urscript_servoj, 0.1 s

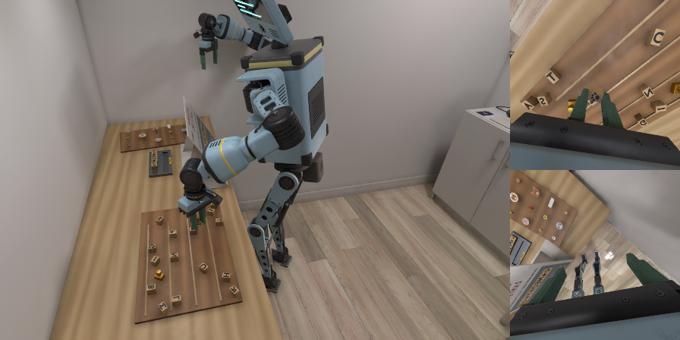R joints 108 34 -72 90 -84 112 -121, 480 -185 356, 0 0 -100, 0 -100 0, 110. L joints 87 131 -108 114 -94 60 146, 66 629 80, -1 1 -100, 29 96 0, 24. Torso joints 502. Base. Camera -423 1307 849, 32 -77 -56, -92 -40 2
servoj([1.8867, 0.5873, -1.2577, 1.5772, -1.4621, 1.9463, -2.1162]) # right
rq_move(0) # right
servoj([1.5254, 2.2885, -1.8926, 1.9972, -1.6411, 1.0499, 2.5460]) # left
rq_move(199) # left
set_torso([0.502])
set_base([0.000, 0.000, 0.0000])

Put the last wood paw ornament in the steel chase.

servoj([1.8853, 0.5877, -1.2579, 1.5773, -1.4624, 1.9454, -2.1166]) # right
servoj([1.5152, 2.1927, -1.8536, 2.0415, -1.6674, 1.0801, 2.3383]) # left
rq_move(213) # left
set_base([0.000, 0.000, -0.0004])
